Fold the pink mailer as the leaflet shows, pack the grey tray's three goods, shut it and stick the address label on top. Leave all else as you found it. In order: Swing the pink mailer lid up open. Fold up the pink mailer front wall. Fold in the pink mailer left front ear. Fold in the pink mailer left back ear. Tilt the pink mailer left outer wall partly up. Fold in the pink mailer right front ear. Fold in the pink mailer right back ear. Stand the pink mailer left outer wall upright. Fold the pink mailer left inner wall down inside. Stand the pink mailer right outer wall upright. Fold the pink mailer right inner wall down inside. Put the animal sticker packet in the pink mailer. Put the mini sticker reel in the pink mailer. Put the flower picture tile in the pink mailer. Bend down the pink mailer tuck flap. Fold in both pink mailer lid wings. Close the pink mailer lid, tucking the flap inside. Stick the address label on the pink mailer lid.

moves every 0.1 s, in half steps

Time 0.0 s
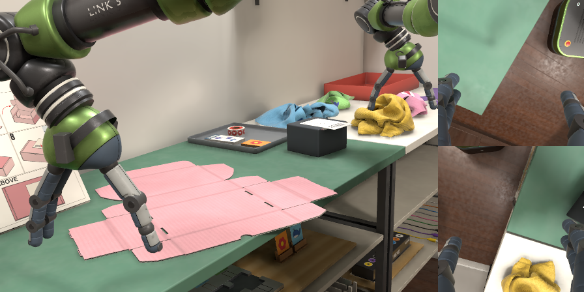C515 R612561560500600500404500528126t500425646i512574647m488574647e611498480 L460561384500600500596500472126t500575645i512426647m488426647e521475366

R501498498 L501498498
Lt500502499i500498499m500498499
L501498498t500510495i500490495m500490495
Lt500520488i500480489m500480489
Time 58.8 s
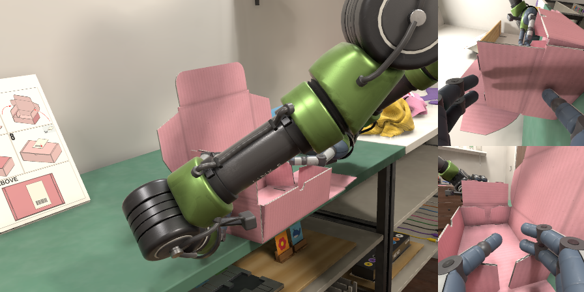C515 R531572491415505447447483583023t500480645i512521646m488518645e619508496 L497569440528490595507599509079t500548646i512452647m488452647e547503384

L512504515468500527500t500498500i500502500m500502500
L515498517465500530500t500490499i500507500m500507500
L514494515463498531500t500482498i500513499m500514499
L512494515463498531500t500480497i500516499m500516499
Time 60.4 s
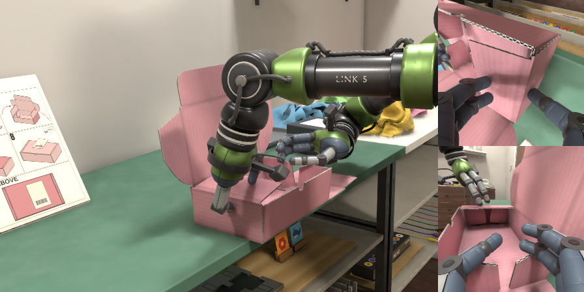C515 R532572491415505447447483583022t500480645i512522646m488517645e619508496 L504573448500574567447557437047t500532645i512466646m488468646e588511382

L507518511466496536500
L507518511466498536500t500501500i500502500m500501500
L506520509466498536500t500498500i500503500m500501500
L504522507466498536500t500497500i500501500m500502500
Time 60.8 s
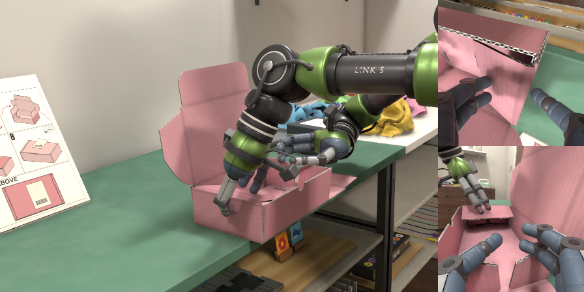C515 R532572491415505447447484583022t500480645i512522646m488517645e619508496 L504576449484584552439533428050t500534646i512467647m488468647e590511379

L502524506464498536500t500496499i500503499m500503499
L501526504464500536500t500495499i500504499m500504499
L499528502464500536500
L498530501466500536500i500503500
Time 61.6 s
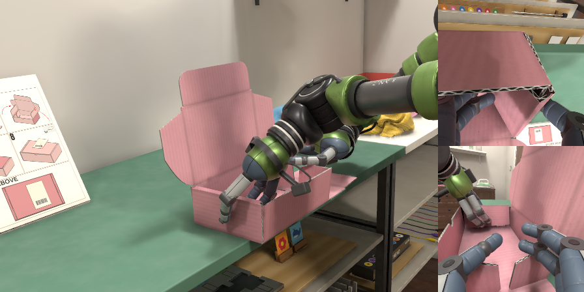C515 R532572491415505447447484583022t500480645i512522646m488517645e619508496 L503583448451585520437482424039t500528645i512470646m488473646e586511382

L491510490489486507500t500497500i500505500
L491506490493484504500t500497500i500505500m500503500
L492506492i500505500
Lm500502500
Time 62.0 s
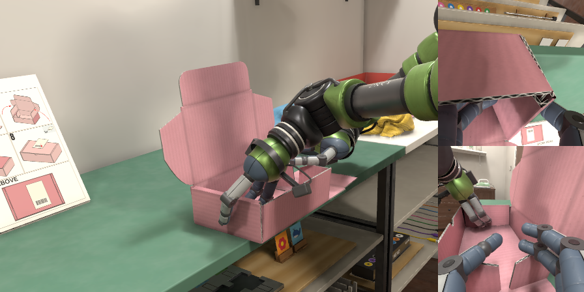C515 R532572491415505447447484583022t500480645i512522646m488516645e619508496 L502584447448584514443477421033t500524645i512472646m488476646e584511385

hold
hold
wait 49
L499504496498498501500
L499504498493496504500
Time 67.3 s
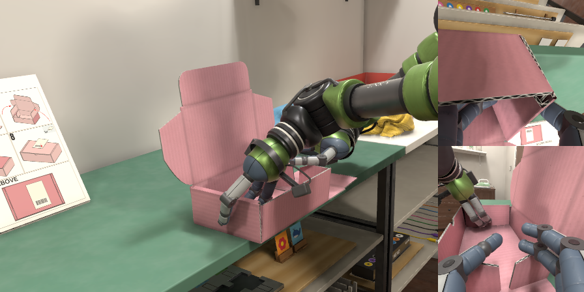C515 R532572491415505447447484583022t500480645i512522646m488517645e619508496 L502584447448584513444477421033t500524645i512472646m488476646e584511385

L498506499488492507500
L498506499482490511500
L498508499482490511500
L497506497496498501500
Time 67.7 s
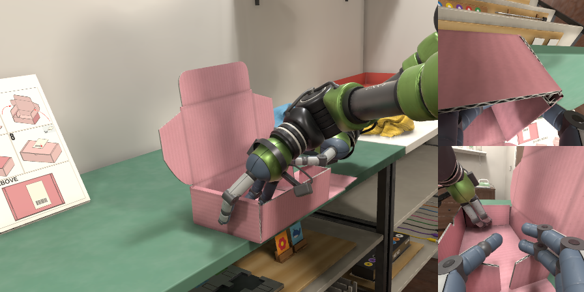C515 R532572491415505447447484583022t500480645i512522646m488517645e619508496 L502584447443582505448468421032t500524645i512473646m488477646e582511389

L497506495513506486500
L495506491525512477500i500503500
L497504488532516473500
L497504488534518472500t500497500i500505500m500503500
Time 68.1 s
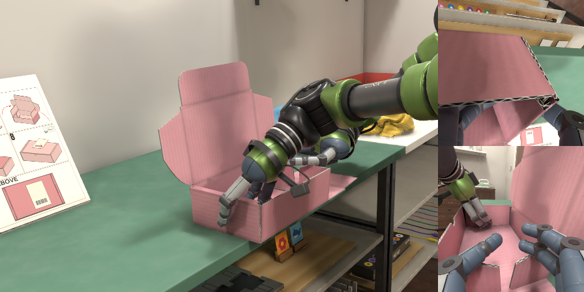C515 R532572491415505447447483583022t500480645i512522646m488517645e619508496 L501584447451586515442481421032t500524645i512474646m488477646e584511385

L497504488536518472500
L497502490536518472500
L497502490534516472500t500497499i500507499m500504499
L498500492526512481500t500496499i500508499m500505499
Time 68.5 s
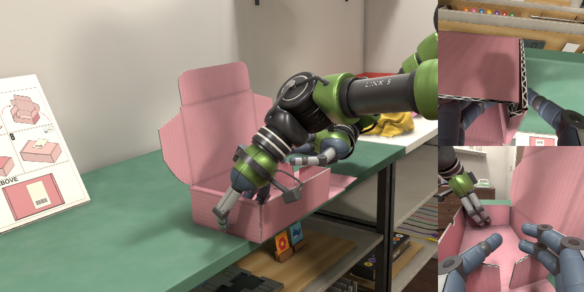C515 R532572491415505447447483583022t500480645i512522646m488517645e619508496 L501585447467587536433506426027t500521644i512475646m488478646e589511380

Lt500495499m500506499
Lt500495499i500508498m500506499
Lt500495499i500509498m500507499
Lt500495498i500510497m500508498
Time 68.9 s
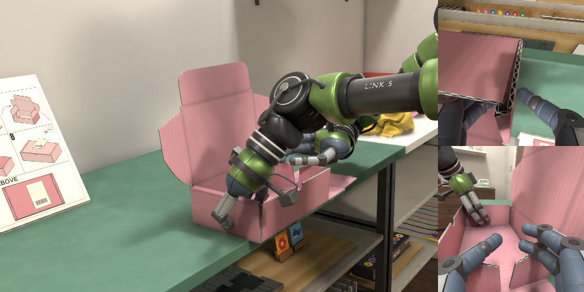C515 R532572491415505447447483583022t500480645i512522646m488517645e619508496 L501585446472586543432513428018t500515643i512479646m488482646e590511379

Lt500495499i500510498m500508498
Lt500494498i500509497m500508497
Lt500494498i500509497m500508497
Lt500493497i500509497m500509497
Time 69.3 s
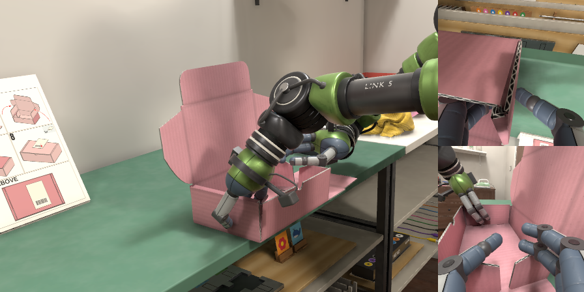C515 R532572491415505447447483583022t500480645i512522646m488517645e619508496 L501585446472586543432513428011t500513642i512483646m488485645e590511379

L499500498t500492497i500509497m500510497
L500500500495498503500t500492497i500509497
L501500502484492510500t500491497i500509497m500510497
L501500504474488519500t500491497i500510497m500511497
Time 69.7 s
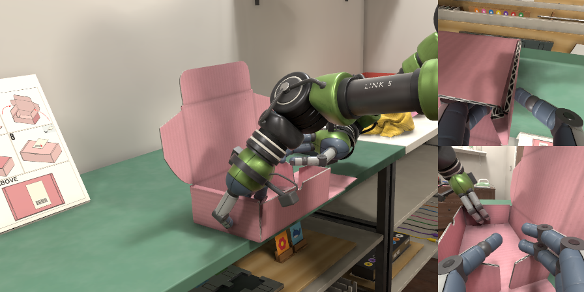C515 R532572491415505447447484583022t500480645i512522646m488517645e619508496 L501585446470586540432510427008t500511642i512485645m488486645e590511379

L502500506467484523500t500490496i500511496m500511496
L502500506465484526500t500488495i500512496m500512496
L500500506465484526500t500486494
L500500506465484526500t500485493i500512496m500512496
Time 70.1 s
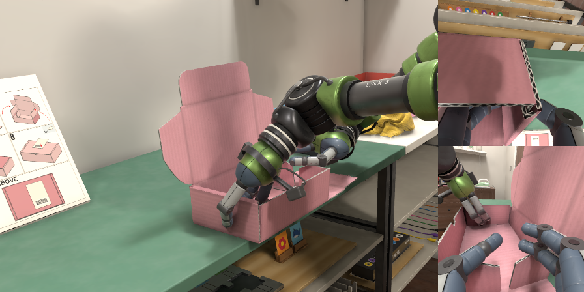C515 R532572491415505447447484583022t500480645i512522646m488517645e619508496 L501585447455587521439488422008t500513643i512486645m488488645e585511383

L498500507466484528500t500483492i500513496
L499502504464484528500
L497502505464484526500t500481490m500512496
L499500502469486523500t500479488i500513495
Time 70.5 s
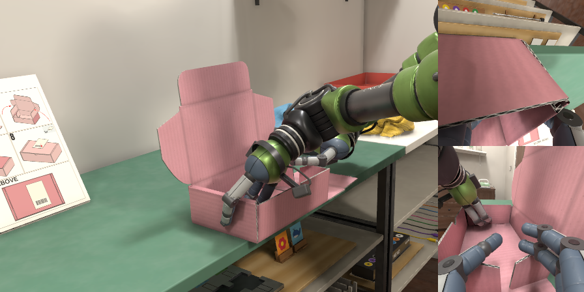C515 R532572491415505447447484583022t500480645i512522646m488517645e619508496 L501585448442581501449465422009t500514645i512487645m488489645e580511392

L498500501
hold
hold
hold
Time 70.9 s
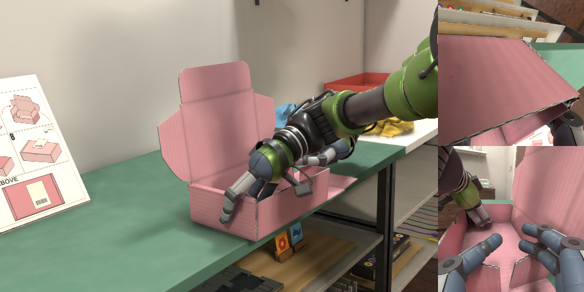C515 R532572492415505447447483583022t500480645i512522646m488517645e619508496 L501584448437578493454456423009t500515645i512488644m488490644e578510397

L498504494496498501500i500511497m500510498
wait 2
L498504494507504494500
L498504492517508485500
L497502490527512478500
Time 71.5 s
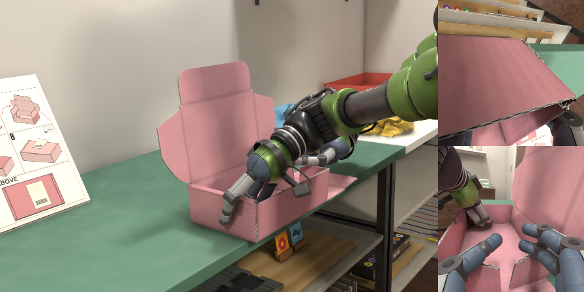C515 R532572492415505447447484583022t500480645i512522646m488517645e619508496 L501585448441581499450463422008t500514644i512488645m488490645e580511394

L497500490531514475500t500476486m500509497
L497498490533516475500
L498498492533516475500m500511496
L498498494533516477500
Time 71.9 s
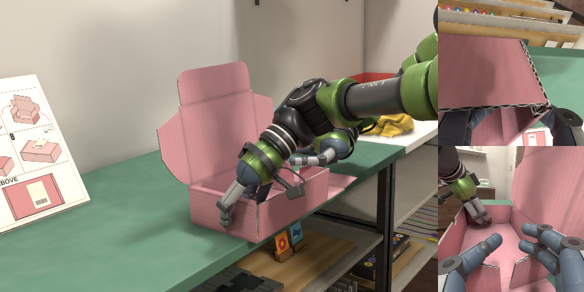C515 R532572491415505447447483583022t500480645i512522646m488517645e619508496 L500585447455587520439486422006t500511642i512487646m488488645e584511385

L498498494533516477500t500480489i500512495
L500498494535518476500
L499496496533516477500i500513495m500514494
L499496498524512483500
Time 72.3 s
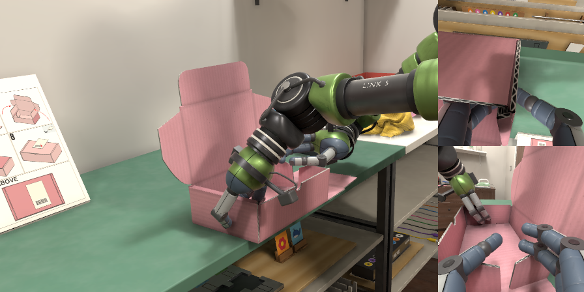C515 R532572491415505447447483583022t500480645i512522646m488517645e619508496 L500585446470587539432509427005t500510641i512487646m488488646e589511380

hold
Lt500483491m500515493
hold
hold
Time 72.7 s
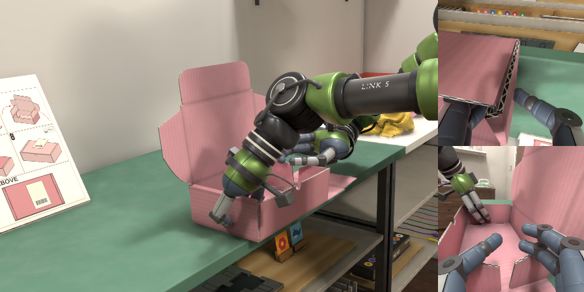C515 R532572491415505447447483583022t500480645i512522646m488517645e619508496 L500585446473586543431514429005t500509641i512487646m488487646e590511379

R508488485504500501500t500501500i500498500m500503502
R509470471513498501500t500507498i500493498m500498500
R488466456533490506500t500514495i500488497m500492498
R459470447555480510500t500519492i500484495m500486495 Lt500484493i500514494m500517493
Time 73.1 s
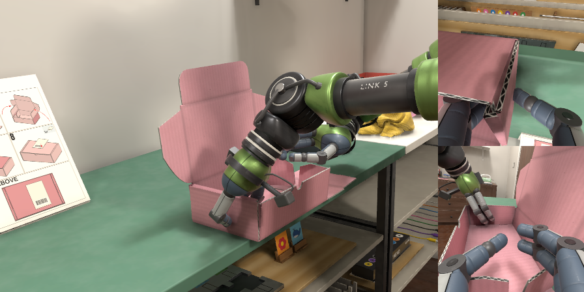C515 R531569487417510446445475580006t500490642i512514644m488513644e625510490 L500585447473586543431514429005t500509641i512487646m488487646e590511379

R436480447568472515500i500487496m500487496
R422484448576468519500t500493505i500504503m500504503
R419484451575468524500t500491507i500504504m500504504 L499500498
R421484451576468527500i500502504m500503504
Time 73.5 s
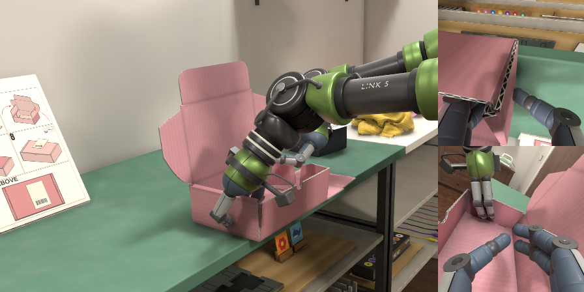C515 R519567479425526439438441552005t500490644i512512646m488511646e623510488 L500585447473586543431514429005t500509641i512486646m488487646e590511379

R426484447572466530500t500501500i500498500m500499500
R432486446571466533500t500499501i500500501m500500501 Lt500485493i500516493m500518492
R452488459550476526500t500503499i500497499m500497499
R475494476529486515500t500498501i500500501m500500501
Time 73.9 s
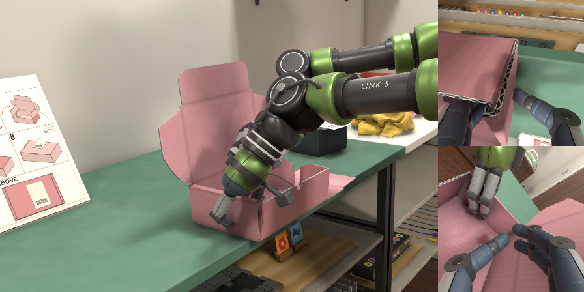C515 R509565471430536438444419517002t500490645i512510646m488510646e618509486 L500585446472586543431514429005t500509641i512486646m488487646e590511379

Rt500499501i500499500
hold
hold
hold
R504496499 L501500498t500486494i500515494m500517492
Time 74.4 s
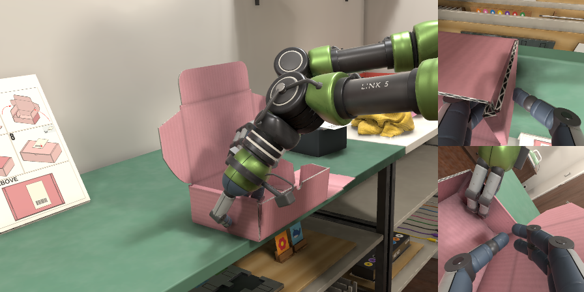C515 R508565470431536438445418514004t500489646i512510647m488510647e618509485 L500585446472586543431514429005t500509641i512486646m488487646e590511379

hold
Lt500488494i500514494
hold
R499500498502500501500 Lm500516492
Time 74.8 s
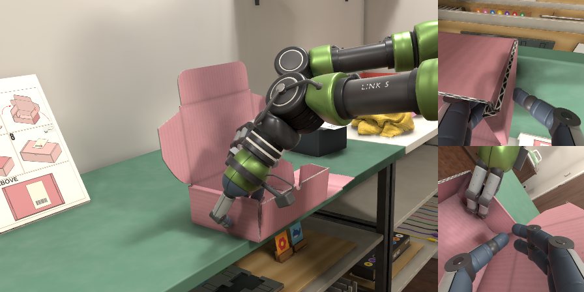C515 R508565470430536438444418514004t500489646i512510647m488510647e618509485 L500585446472586543431514429005t500509642i512486646m488487646e590511379

R483498482518490514500 Lt500488495
R462496465538478527500
R445492449554468539500
R439492444560464546500
